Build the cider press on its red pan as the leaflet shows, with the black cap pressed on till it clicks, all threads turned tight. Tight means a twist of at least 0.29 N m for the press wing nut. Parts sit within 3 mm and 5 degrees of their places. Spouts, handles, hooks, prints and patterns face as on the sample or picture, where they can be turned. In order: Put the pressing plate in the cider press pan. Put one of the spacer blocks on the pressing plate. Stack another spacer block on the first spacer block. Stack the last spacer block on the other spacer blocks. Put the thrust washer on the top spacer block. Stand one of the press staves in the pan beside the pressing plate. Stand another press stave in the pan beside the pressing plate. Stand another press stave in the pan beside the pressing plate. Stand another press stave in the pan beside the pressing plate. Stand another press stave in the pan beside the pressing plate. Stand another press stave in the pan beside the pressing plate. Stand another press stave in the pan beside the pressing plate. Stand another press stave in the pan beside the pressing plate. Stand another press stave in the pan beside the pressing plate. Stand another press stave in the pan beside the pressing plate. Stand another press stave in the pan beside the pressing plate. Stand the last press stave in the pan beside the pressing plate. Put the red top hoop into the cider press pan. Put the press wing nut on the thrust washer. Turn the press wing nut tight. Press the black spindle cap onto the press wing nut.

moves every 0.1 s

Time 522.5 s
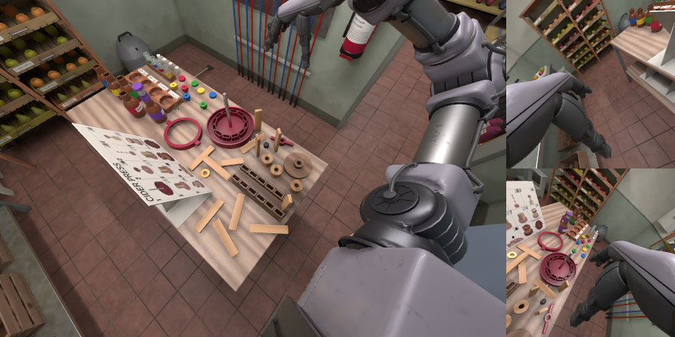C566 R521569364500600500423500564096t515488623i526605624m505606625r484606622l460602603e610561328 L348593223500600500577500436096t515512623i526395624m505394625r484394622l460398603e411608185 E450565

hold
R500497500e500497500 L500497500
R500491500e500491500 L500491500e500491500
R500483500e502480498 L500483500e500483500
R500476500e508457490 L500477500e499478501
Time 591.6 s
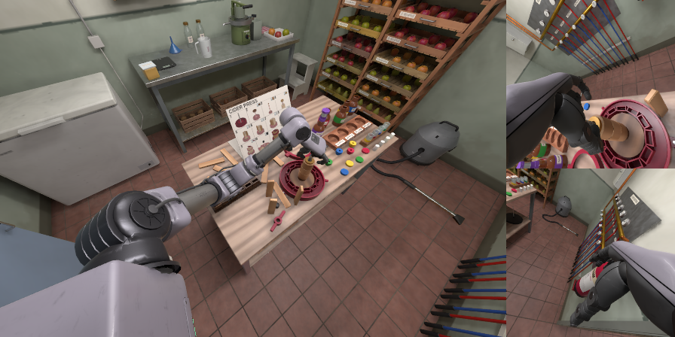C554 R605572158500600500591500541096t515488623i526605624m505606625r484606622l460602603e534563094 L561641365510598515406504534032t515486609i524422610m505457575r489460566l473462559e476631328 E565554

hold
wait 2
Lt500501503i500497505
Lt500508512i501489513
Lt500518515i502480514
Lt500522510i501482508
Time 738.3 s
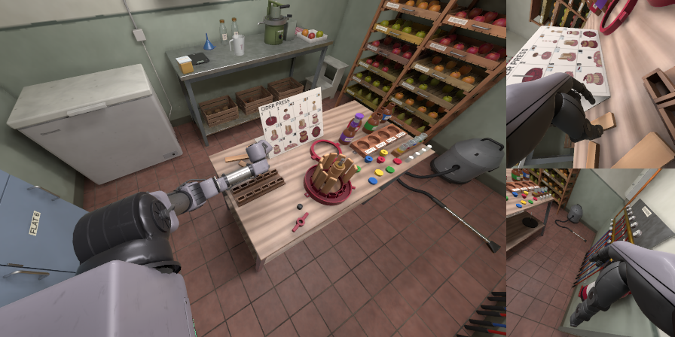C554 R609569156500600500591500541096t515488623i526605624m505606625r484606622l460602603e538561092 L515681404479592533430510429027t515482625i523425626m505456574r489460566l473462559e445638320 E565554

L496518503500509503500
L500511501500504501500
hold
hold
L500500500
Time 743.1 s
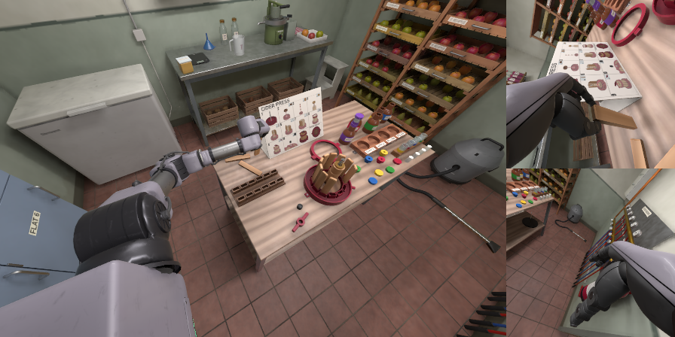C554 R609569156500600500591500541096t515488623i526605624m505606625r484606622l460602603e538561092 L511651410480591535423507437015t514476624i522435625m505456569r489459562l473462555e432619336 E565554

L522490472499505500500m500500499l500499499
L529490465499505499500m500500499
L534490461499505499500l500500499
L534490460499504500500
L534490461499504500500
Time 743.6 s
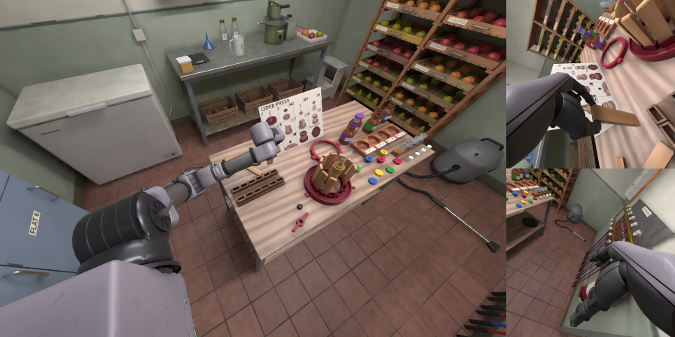C554 R609569156500600500591500541096t515488623i526605624m505606625r484606622l460602603e538561092 L527646390484592535418507444015t514476624i522435625m505456568r488459560l473461554e445631328 E565554

L534491462499505500500
L535491462499506499500
L536492462499505499500
L536492464499505500500
L537493465499506500500
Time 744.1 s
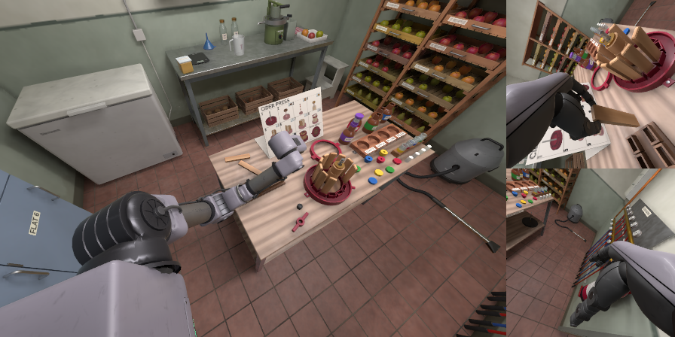C554 R609569156500600500591500541096t515488623i526605624m505606625r484606622l460602603e538561092 L547641370489593535412507452015t514476624i522435625m505456568r488459560l473461554e471642310 E565554

L538494466499506500500
L540495465499506499500
L541496467498507499500
L540497470498508500500
L542497471498509499500
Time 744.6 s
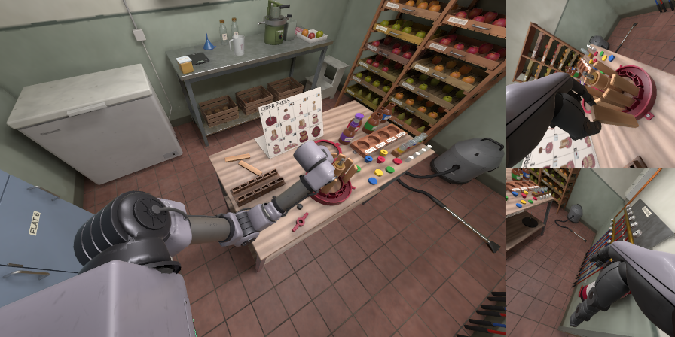C554 R609569156500600500591500541096t515488623i526605624m505606625r484606622l460602603e538561092 L569639352494594534407507465015t514476624i522435625m505456568r488459560l473461554e494640292 E565554

L545499471498510499500
L544501474498510499500
L543501477499509499500
L541503480499507499500t500494499i500506499m500500499r500499499
L538504482499506499500t500492499i499507499m500500498r500499498l500499499
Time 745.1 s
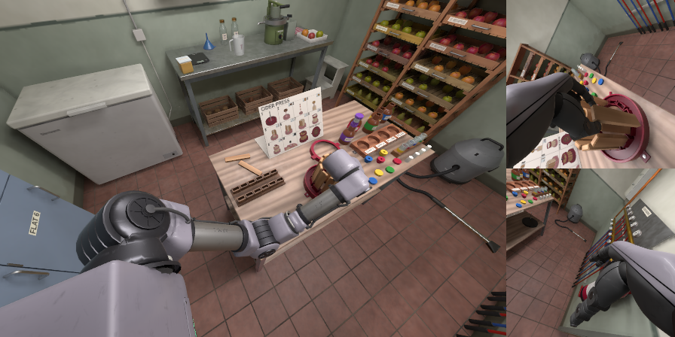C554 R609569156500600500591500541096t515488623i526605624m505606625r484606622l460602603e538561092 L592640339500595532402507480015t514475624i522435625m505456567r488458560l473461554e508632282 E565554

L528507489499506499500t500491498i499508498m500500497r500499498l500499498
L518509498499506499500t501490498i499510497r500499498
L509509511499504499500t502490498i499511497m500499498r500499498l500499498
L503506519t502489498m500499498
L500503519t503489498r500500499
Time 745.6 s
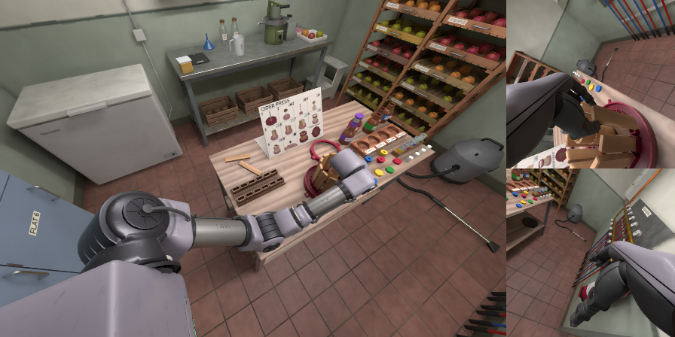C554 R609569156500600500591500541096t515488623i526605624m505606625r484606622l460602603e538561092 L599644342503595530401508486014t513475624i522436626m505455563r488457557l472460551e512629285 E565554

L500503515t503493499i500507498
L500502510t503496499i500505498m500500501
L500501506t502496499m500500502r500501502l500501501
Lt501495499i500505499m500501503l500501502
Lr500501502
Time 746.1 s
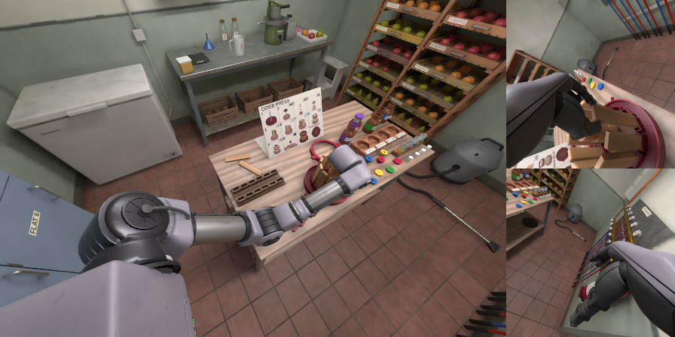C554 R609569156500600500591500541096t515488623i526605624m505606625r484606622l460602603e538561092 L600644346503595530401508486015t515476624i522435625m505456565r488458558l472461553e511628289 E565554

hold
hold
hold
L499501501
L499502502501500501500
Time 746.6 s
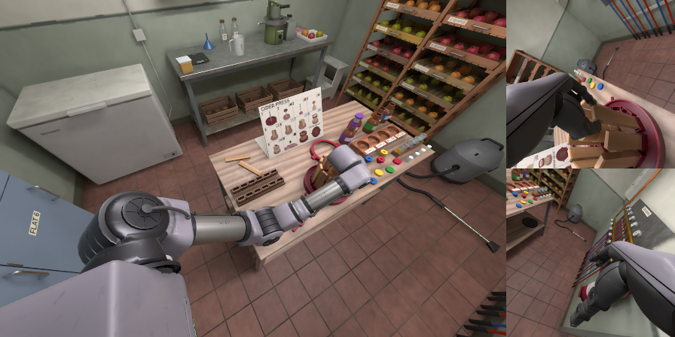C554 R609569156500600500591500541096t515488623i526605624m505606625r484606622l460602603e538561092 L599645347503595531401508486015t514476624i522435626m505456566r488458559l472461553e511628289 E565554

L499502502
L500502502
L500504502
L500505501
L500505499501500500500
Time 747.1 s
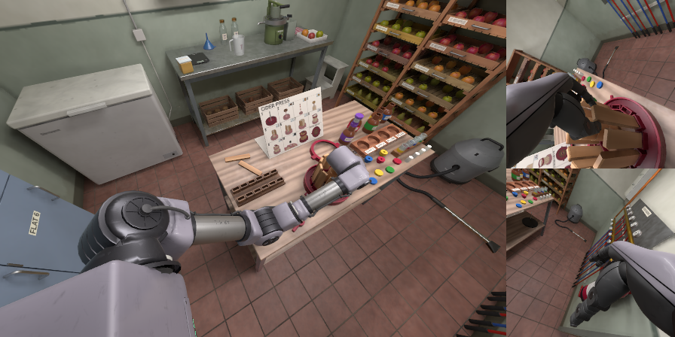C554 R609569156500600500591500541096t515488623i526605624m505606625r484606622l460602603e538561092 L599646347503595531401507486015t514476624i522435626m505456566r488458559l472461553e511628289 E565554

L500505498
L501506498501500501500
L501506498502500501500
L501505497
L500506497
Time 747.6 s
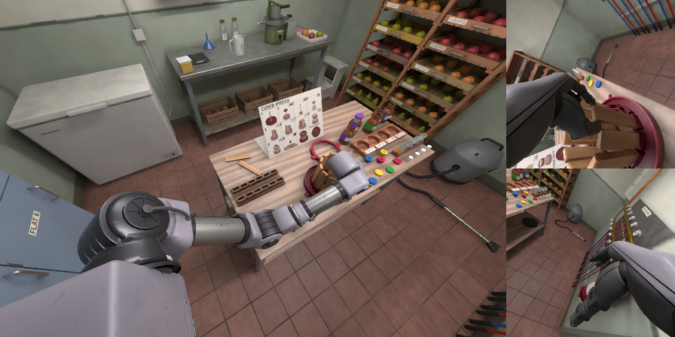C554 R609569156500600500591500541096t515488623i526605624m505606625r484606622l460602603e538561092 L600649346502594534401507486015t514476624i522435626m505456566r488458559l472461553e511629288 E565554

L500505499
L500506499
L500506499
L500505499
L500503499
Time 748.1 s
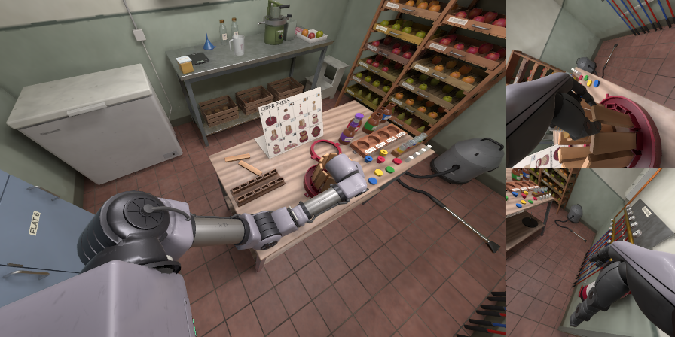C554 R609569156500600500591500541096t515488623i526605624m505606625r484606622l460602603e538561092 L600652346502594534401507486015t514476624i522435626m505456566r488458559l472461553e510630287 E565554

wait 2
Lt500495499m500500501r500500501l500501501
Lt500498499i500502499
Lt501500500i500499500m500500499r500500499l500499500
Lt500501500m500500499r500500499l500499499
Li500499500
Lt500501500i500499500
Lt500502500i500498500
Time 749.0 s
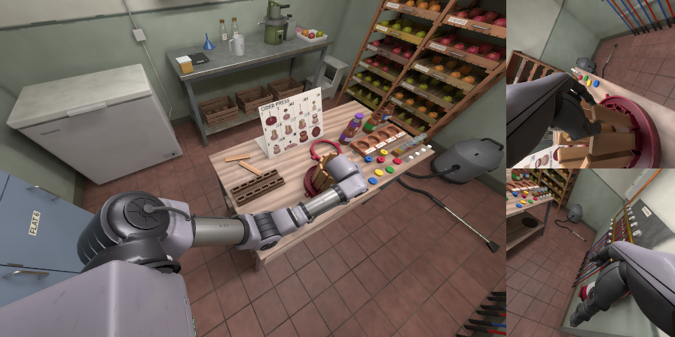C554 R609569156500600500591500541096t515488623i526605624m505606625r484606622l460602603e538561092 L599653345502594534401507486018t514477624i522433626m505456566r488459558l472460553e510630287 E565554

Lt500505500i500495500m500500501r500500501l500500501
Lt501507500i501492500m500500504r500501504l500501503
Lm500500506r500501505l500501504
Lt500506500m500500506r500501505l500501504
Lt499506500m500500504r500500504l500501503
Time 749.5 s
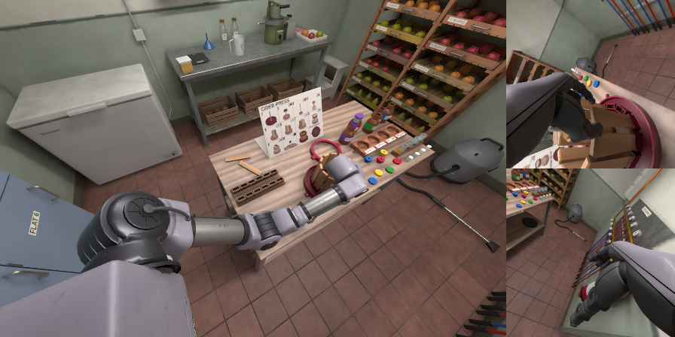C554 R609569156500600500591500541096t515488623i526605624m505606625r484606622l460602603e538561092 L600652345502594534401507486025t516481624i523425626m505456572r489460564l473462557e510630287 E565554

Lt499506500l500501502
Lt499507501m500500501r500500501
Lm500500501l500500501
L499494501
L498484501500498500500t498507500
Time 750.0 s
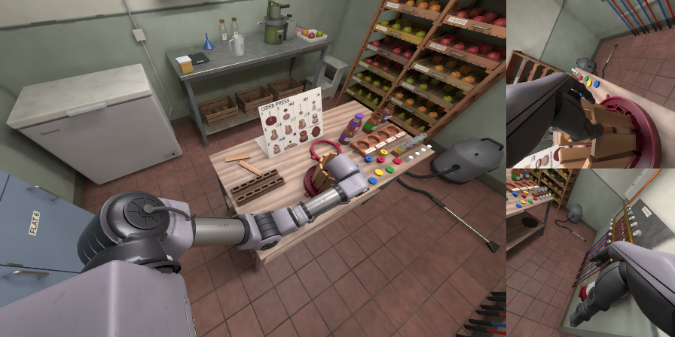C554 R609569156500600500591500541096t515488623i526605624m505606625r484606622l460602603e538561092 L600651345502594534401507486027t517483625i523425626m505456574r489460566l473462559e510630287 E565554

L492478503499493500500
L482480507498487499500t497506500
L469487511497483499500t500498500
L457495515497483499500t501494500
L450503517498484499500
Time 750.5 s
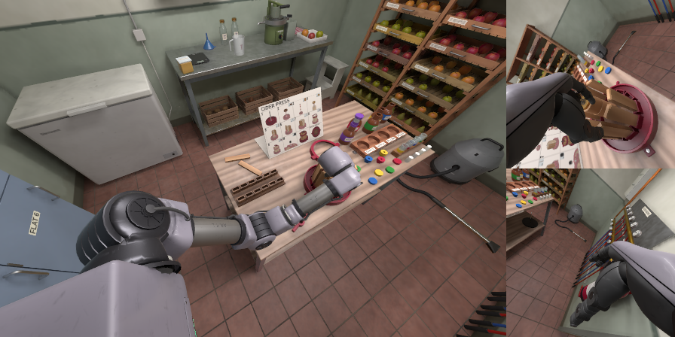C554 R609569156500600500591500541096t515488623i526605624m505606625r484606622l460602603e538561092 L584644351496595529408508461029t515485625i523425626m505456574r489460566l473462559e506633287 E565554

L448508518498485499500
L450509518497485500500
L449510518497484500500
L449510518497484499500
L449511519497484499500
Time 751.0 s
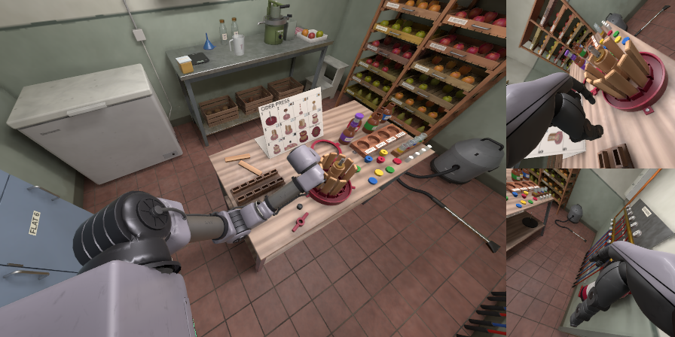C554 R609569156500600500591500541096t515488623i526605624m505606625r484606622l460602603e538561092 L556649360491597522424507436027t515483625i523425626m505456574r489460566l473462559e487643294 E565554

L450511521498483500500
L451512521497483500500
L451512521497484499500
L451512522498484499500
L451512522498483499500
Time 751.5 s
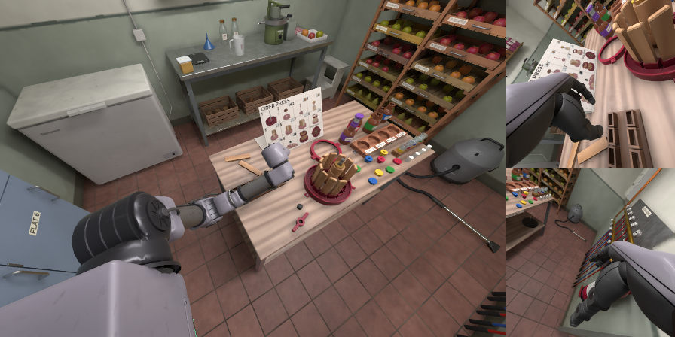C554 R609569156500600500591500541096t515488623i526605624m505606625r484606622l460602603e538561092 L529655371487598514447505415027t515483625i523425626m505456574r489460566l473462559e461645307 E565554

L451513523498483498500
L451513523499483497500
L453513523499483497500
L454514524499483497500
L453515525499483498500
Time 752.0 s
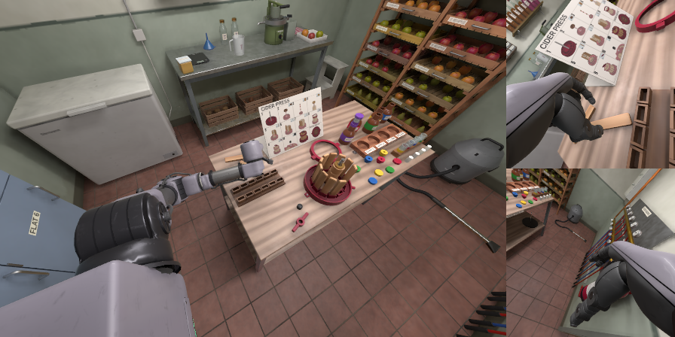C554 R609569156500600500591500541096t515488623i526605624m505606625r484606622l460602603e538561092 L503663384488599508477505403027t515483625i523425626m505456574r489460566l473462559e430633323 E565554

L453515525499482497500
L454515526500482497500
L455516526500483497500
L454517526499484497500
L456517526499485497500
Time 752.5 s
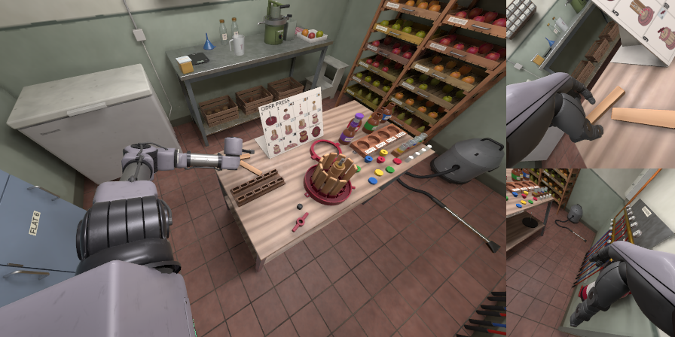C554 R609569156500600500591500541096t515488623i526605624m505606625r484606622l460602603e538561092 L478672398492600503508504400027t515483625i523425626m505456574r489460566l473462559e412606336 E565554

L457520526499484497500
L462524522499483497500
L471526517500483497500
L483524509500486498500
L493519503500492499500
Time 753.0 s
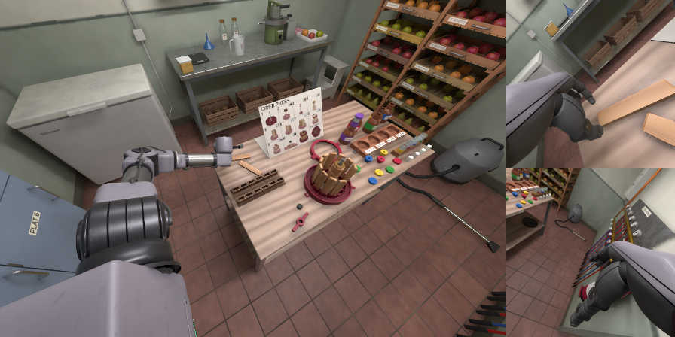C554 R609569156500600500591500541096t515488623i526605624m505606625r484606622l460602603e538561092 L463684407496600500536501407027t515483625i523425626m505456574r489460566l473462559e411609334 E565554

L499511500500496500500
L501505499
hold
hold
hold
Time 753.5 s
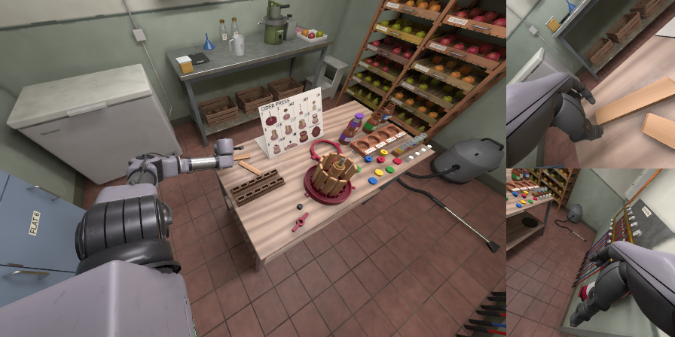C554 R609569156500600500591500541096t515488623i526605624m505606625r484606622l460602603e538561092 L463686407496600500538501407027t515483625i523425626m505456574r489460566l473462559e413614332 E565554

L500505500
L500510499
L500511499
L500509500
L500506500
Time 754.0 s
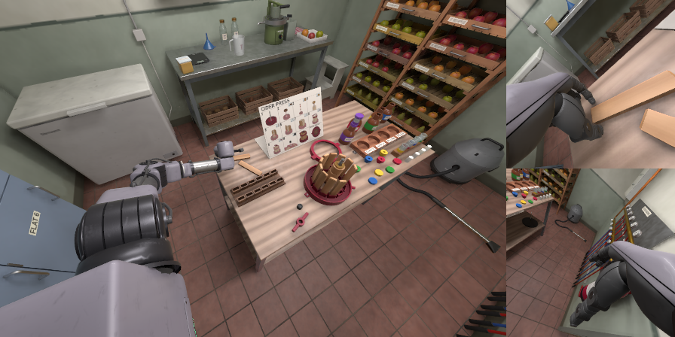C554 R609569156500600500591500541096t515488623i526605624m505606625r484606622l460602603e538561092 L463691406496600500538501407027t515483625i523425626m505456574r489460566l473462559e415619329 E565554

hold
hold
Lt500499500i500502500
Lt500496500i499505500
Li499505500
Lt500495500i499506500
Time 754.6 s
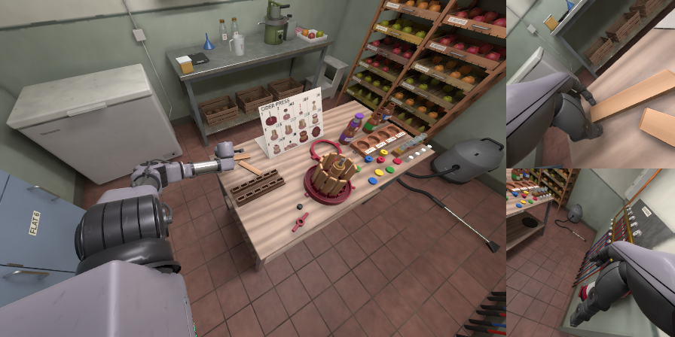C554 R609569156500600500591500541096t515488623i526605624m505606625r484606622l460602603e538561092 L463691406496600500538501407023t515480625i523429626m505456574r489460566l473462559e415620329 E565554

Lt500495500i499506500
Lt500495500i499506500
Lt500495500i499506500
L500500500t500499500i500502500
Lt501495499i500505498m500500499r500500499l500500499
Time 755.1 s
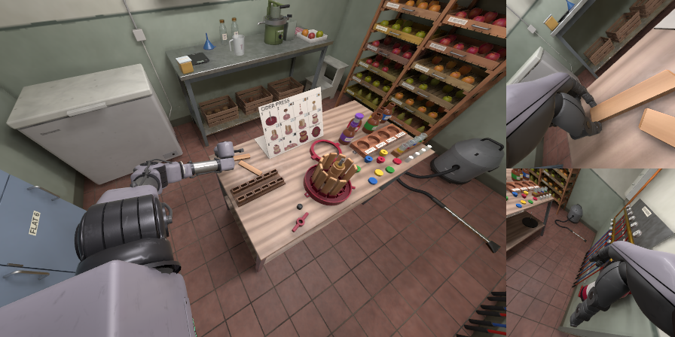C554 R609569156500600500591500541096t515488623i526605624m505606625r484606622l460602603e538561092 L463691406496600500538501407016t515477625i522435626m505456574r489460566l473462559e415620329 E565554

Lm500500497r500500498l500500498
Lt501493499i500506499r500500497l500500497
Lm500500497r500500497
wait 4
Lm500500499r500499499l500499499
hold
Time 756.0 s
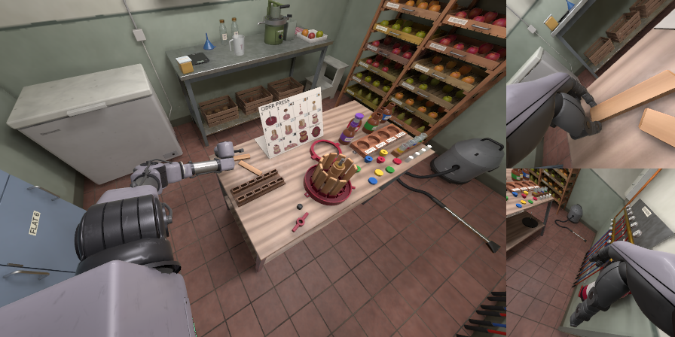C554 R609569156500600500591500541096t515488623i526605624m505606625r484606622l460602603e538561092 L463691406496600500538501407015t515476625i522435626m505456570r489459561l473462556e415620329 E565554

L500498500
L502488501
L505477502
L509467503
L513461503
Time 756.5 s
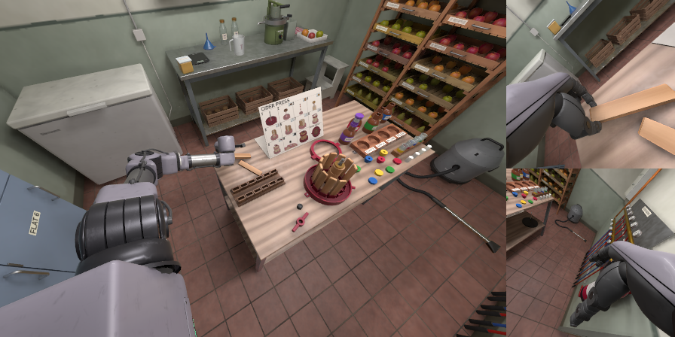C554 R609569156500600500591500541096t515488623i526605624m505606625r484606622l460602603e538561092 L465680407496600500538502407015t515476625i522435626m505456569r488459561l473461555e413612334 E565554

L518459505
L523463505
L528467506
L531469507
L533472507
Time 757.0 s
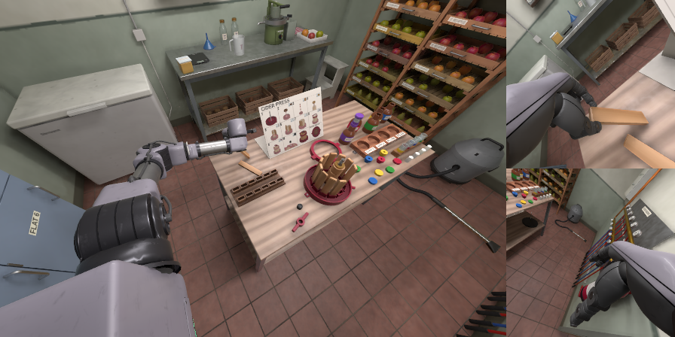C554 R609569156500600500591500541096t515488623i526605624m505606625r484606622l460602603e538561092 L480661411496600500538501407015t515476625i522435626m505456569r488459561l473461555e420608339 E565554

L533474507
L524480505
L513485503
L505491501
hold
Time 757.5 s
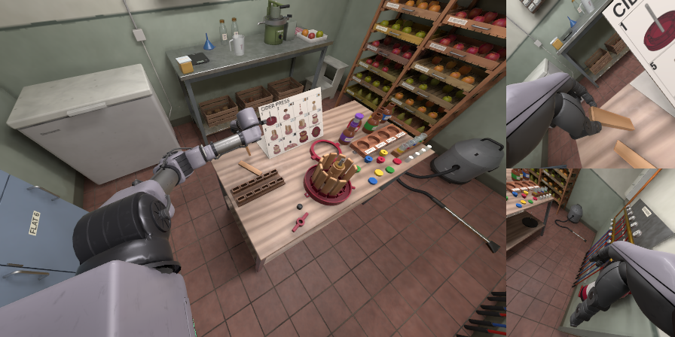C554 R609569156500600500591500541096t515488623i526605624m505606625r484606622l460602603e538561092 L489652412496600500538501407015t515476625i522435626m505456569r488459561l473461555e435618338 E565554

hold
hold
L508498491500503500500t501493498i500508497
L518495481500507501500t501488497i499513496m500500498r500500499l500500499
L528492470501511502500t501486497i499514496m500500497r500499497l500499498
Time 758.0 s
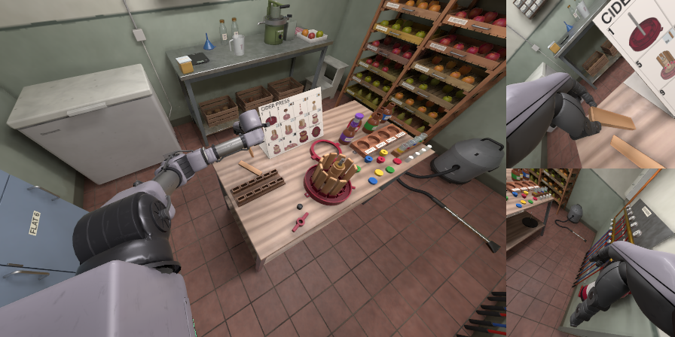C554 R609569156500600500591500541096t515488623i526605624m505606625r484606622l460602603e538561092 L494651407495600501531502405014t514475624i522436626m505456568r488459560l473461555e436620337 E565554

L534490463501514503500t502486497i499513496m500500497
L536489460500515503500m500500497r500499497l500499498
L537489460500515503500m500500497l500499498
L537489460500515503500
L538489459499515503500
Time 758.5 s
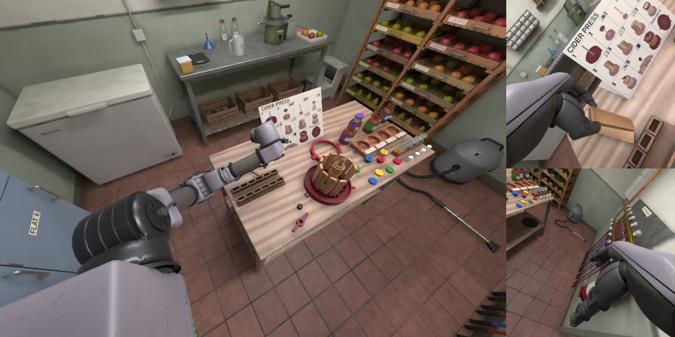C554 R609569156500600500591500541096t515488623i526605624m505606625r484606622l460602603e538561092 L514645385490599504503504400014t513475624i522436626m505456564r488457557l472460552e452634325 E565554

L537489461500514503500m500499499r500500499l500500499
L537489461500514503500
L539489461500515503500
L541489464500515503500
L542489465500515503500
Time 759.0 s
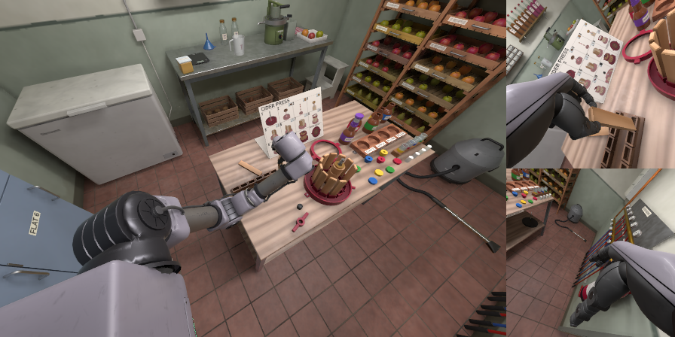C554 R609569156500600500591500541096t515488623i526605624m505606625r484606622l460602603e538561092 L535638364486599508475504403014t513475624i522436626m505455563r488457556l472460551e479642305 E565554

L543489466500515503500
L544488470500515503500
L547488471500516503500
L549488474501514502500
L548488476501511501500t504487497
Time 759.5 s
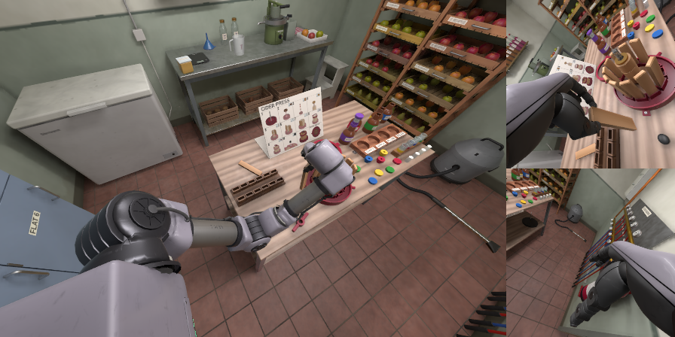C554 R609569156500600500591500541096t515488623i526605624m505606625r484606622l460602603e538561092 L560632349484598513450503413014t514475624i522436626m505455563r488457556l472460551e503636287 E565554

L550487479502509501500
L551487482502508501500
L552487485502508501500
L552488488502507500500
L554488490503507500500
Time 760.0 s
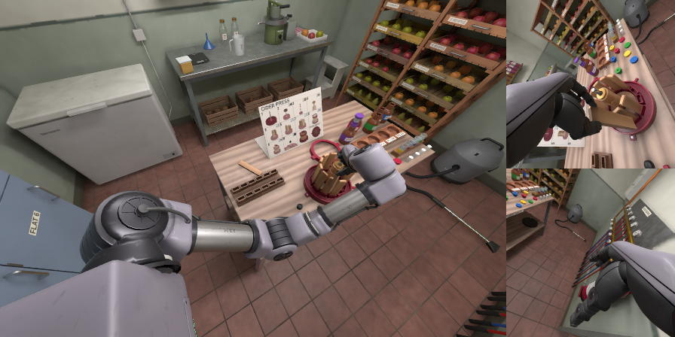C554 R609569156500600500591500541096t515488623i526605624m505606625r484606622l460602603e538561092 L588625340483597519438505422015t515475624i522436626m505455563r488457556l472460551e519622279 E565554

L554490492503508500500
L552498495503508500500
L549509496503509500500
L538524497502509500500
L524536499502508500500
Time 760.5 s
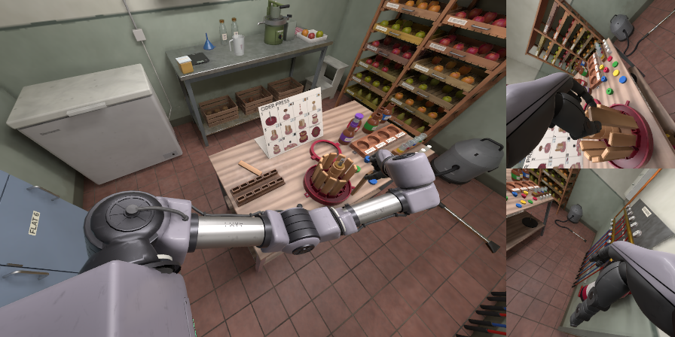C554 R609569156500600500591500541096t515488623i526605624m505606625r484606622l460602603e538561092 L613629338485595527426507433015t515475624i522436626m505455563r488457556l472460551e529606280 E565554

L511541502502507500500
L502536505502505500500
L494527512501503500500
L490516518
L490508518
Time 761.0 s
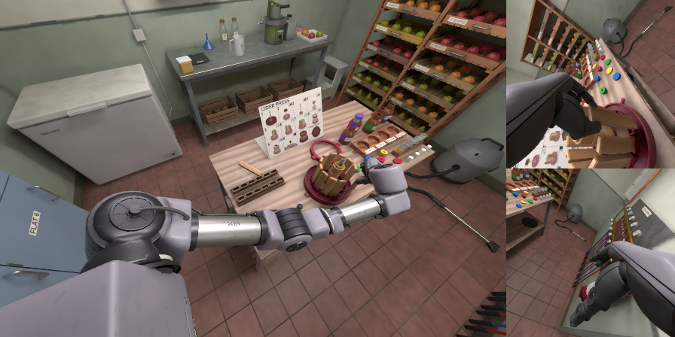C554 R609569156500600500591500541096t515488623i526605624m505606625r484606622l460602603e538561092 L612643343486594530422508438015t515475624i522436626m505455563r488457556l472460551e526611283 E565554

L492504515
L495502510
L496501507
hold
hold
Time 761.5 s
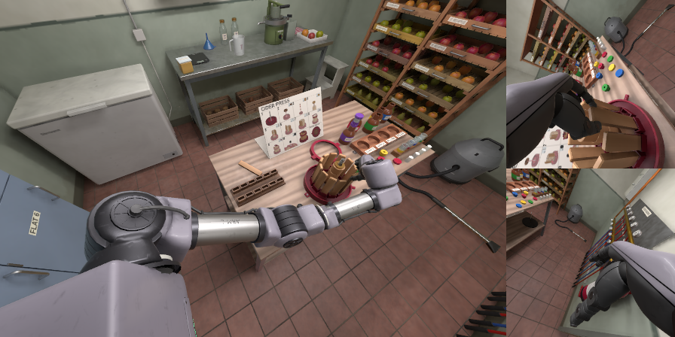C554 R609569156500600500591500541096t515488623i526605624m505606625r484606622l460602603e538561092 L610644347486594530422508438015t515475624i522436626m505455563r488457556l472460551e524613285 E565554

hold
L500500500
L499501501
L499502502501500501500
L499503502
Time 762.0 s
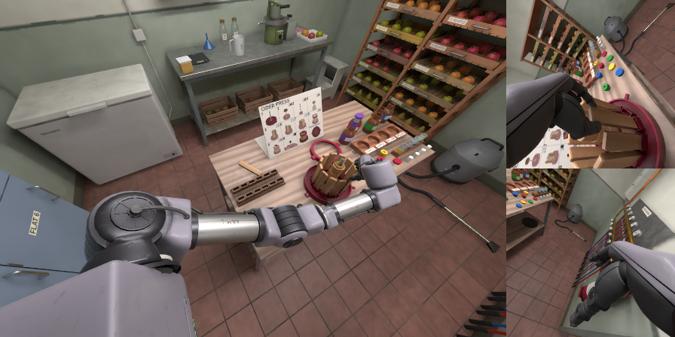C554 R609569156500600500591500541096t515488623i526605624m505606625r484606622l460602603e538561092 L609645348485594531422508438015t515475624i522436626m505455563r488457556l472460551e524613285 E565554

L499503502
L499505501
L500506500
L501506499501500500500
L500500500500500500500
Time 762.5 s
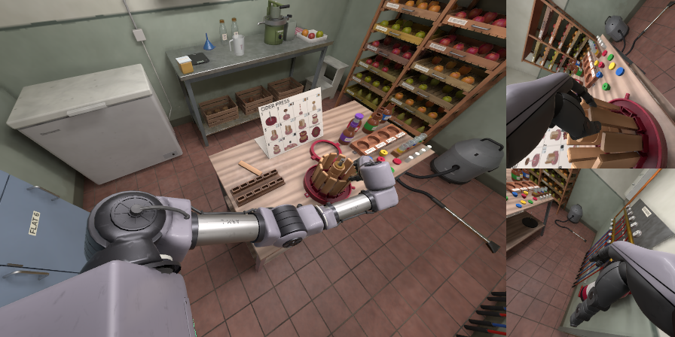C554 R609569156500600500591500541096t515488623i526605624m505606625r484606622l460602603e538561092 L609646348486594532422509438015t514475624i522437626m505455563r488457556l472460551e524613285 E565554

hold
hold
hold
hold
hold
L499498500
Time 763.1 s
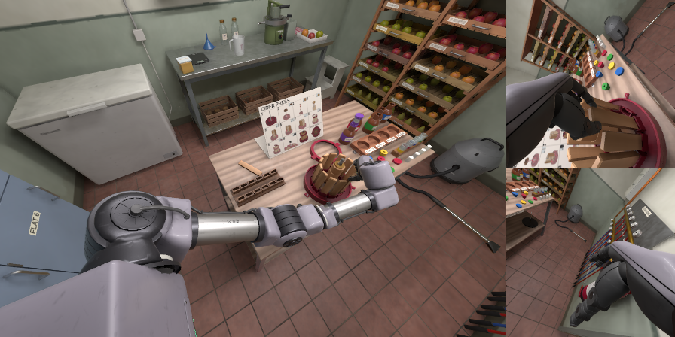C554 R609569156500600500591500541096t515488623i526605624m505606625r484606622l460602603e538561092 L609646348486594531422508438015t515476624i522436626m505455563r488457556l472460551e524613286 E565554

L499496500
L500496500
L501496500
Lt501487497
hold
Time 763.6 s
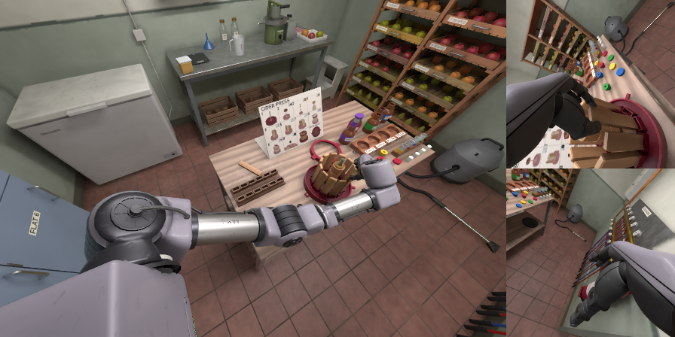C554 R609569156500600500591500541096t515488623i526605624m505606625r484606622l460602603e538561092 L609645348486594531422508438015t515476624i522436626m505455563r488457556l472460551e524613286 E565554

hold
hold
L501500500
L501501500
L501501499
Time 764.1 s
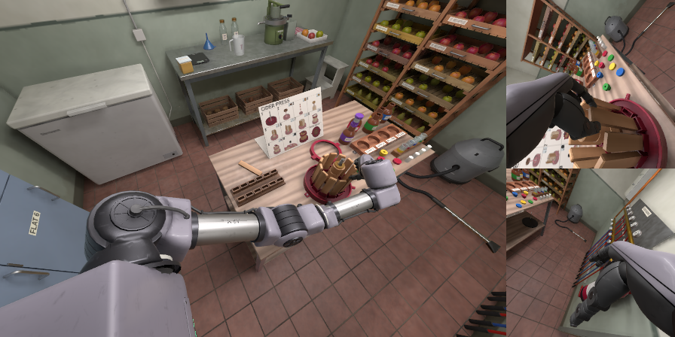C554 R609569156500600500591500541096t515488623i526605624m505606625r484606622l460602603e538561092 L609645348486594531422508438014t514475624i522437626m505455563r488457556l472460551e524612286 E565554

L501503499
L501504500
L500505500t504487497i499513495
L500505499
L500506498501501500500
